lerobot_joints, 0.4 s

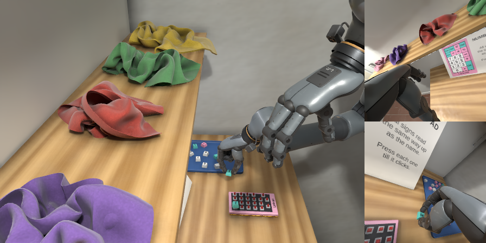R joints -19 18 -5 116 -17 -78 64, 414 -409 67, 0 -1 -100, 56 -83 0, 3, tips 17 32 124, 25 59 125, 6 44 72, -13 40 64. L joints 89 52 -59 109 -112 93 -107, 499 0 416, 0 0 -100, -100 0 0, 96, tips 17 13 122, 29 -106 123, 6 -107 125, -18 -107 121. Torso joints 750. Camera 825 399 715, -27 -84 -47, -95 32 -3
{"right_j1.pos": -18.6, "right_j2.pos": 18.4, "right_j3.pos": -4.6, "right_j4.pos": 115.7, "right_j5.pos": -16.5, "right_j6.pos": -78.5, "right_j7.pos": 64.3, "right_grip.pos": 3, "right_thumb_x.pos": 16.7, "right_thumb_y.pos": 32.1, "right_thumb_z.pos": 123.6, "right_index_x.pos": 24.6, "right_index_y.pos": 59.3, "right_index_z.pos": 124.8, "right_middle_x.pos": 5.6, "right_middle_y.pos": 44.0, "right_middle_z.pos": 72.3, "right_ring_x.pos": -13.2, "right_ring_y.pos": 40.3, "right_ring_z.pos": 64.1, "left_j1.pos": 88.9, "left_j2.pos": 52.1, "left_j3.pos": -58.8, "left_j4.pos": 108.7, "left_j5.pos": -112.0, "left_j6.pos": 92.6, "left_j7.pos": -107.4, "left_grip.pos": 100, "left_thumb_x.pos": 16.8, "left_thumb_y.pos": 12.6, "left_thumb_z.pos": 122.0, "left_index_x.pos": 29.1, "left_index_y.pos": -106.0, "left_index_z.pos": 123.5, "left_middle_x.pos": 5.6, "left_middle_y.pos": -106.9, "left_middle_z.pos": 124.6, "left_ring_x.pos": -18.0, "left_ring_y.pos": -107.0, "left_ring_z.pos": 121.0, "t1.pos": 749.8}

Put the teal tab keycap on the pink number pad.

{"right_j1.pos": -16.8, "right_j2.pos": 19.0, "right_j3.pos": -15.3, "right_j4.pos": 116.5, "right_j5.pos": -18.1, "right_j6.pos": -75.7, "right_j7.pos": 60.4, "right_grip.pos": 1, "right_thumb_x.pos": 16.8, "right_thumb_y.pos": 33.1, "right_thumb_z.pos": 122.5, "right_index_x.pos": 24.7, "right_index_y.pos": 57.7, "right_index_z.pos": 124.4, "right_middle_x.pos": 5.6, "right_middle_y.pos": 44.0, "right_middle_z.pos": 72.2, "right_ring_x.pos": -13.2, "right_ring_y.pos": 40.3, "right_ring_z.pos": 64.0, "left_j1.pos": 88.9, "left_j2.pos": 52.1, "left_j3.pos": -58.8, "left_j4.pos": 108.7, "left_j5.pos": -112.1, "left_j6.pos": 92.6, "left_j7.pos": -107.3, "left_grip.pos": 100, "left_thumb_x.pos": 16.8, "left_thumb_y.pos": 12.6, "left_thumb_z.pos": 122.0, "left_index_x.pos": 29.1, "left_index_y.pos": -106.0, "left_index_z.pos": 123.5, "left_middle_x.pos": 5.6, "left_middle_y.pos": -106.9, "left_middle_z.pos": 124.6, "left_ring_x.pos": -18.0, "left_ring_y.pos": -107.0, "left_ring_z.pos": 121.0, "t1.pos": 750.2}
